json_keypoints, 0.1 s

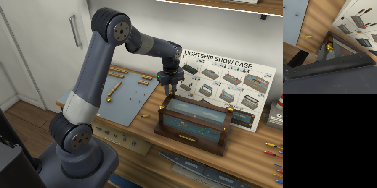R 525 -160 142, 0 0 -100, 76 -65 0, 24. Base. Camera -259 -485 877, 64 40 -66, 48 -88 -6
{"arm": {"points": [525.1, -160.5, 262.3, 508.6, -146.1, 142.4, 542.0, -174.5, 142.3]}, "base": [0.0, 0.0, 0.000]}

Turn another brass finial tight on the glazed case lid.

{"arm": {"points": [524.8, -160.7, 261.7, 521.3, -151.2, 141.7, 528.4, -169.9, 141.7]}, "base": [0.0, 0.2, 0.000]}
